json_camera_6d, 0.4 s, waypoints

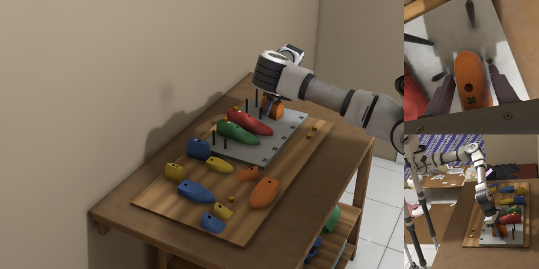R 238 -88 1755, -19 70 69, 67 -42 61, 52. Base. Camera 928, -4 -84 -54
{"arm": {"position": [0.238, -0.088, 1.755], "rotation": [-0.718, -0.575, 0.392, 0.670, -0.421, 0.611], "gripper": 0.052}, "base": [0.000, 0.000, 0.000]}

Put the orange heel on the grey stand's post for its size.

{"arm": {"position": [0.238, -0.080, 1.760], "rotation": [-0.719, -0.576, 0.390, 0.670, -0.422, 0.611], "gripper": 0.029}, "base": [0.000, 0.000, 0.000]}
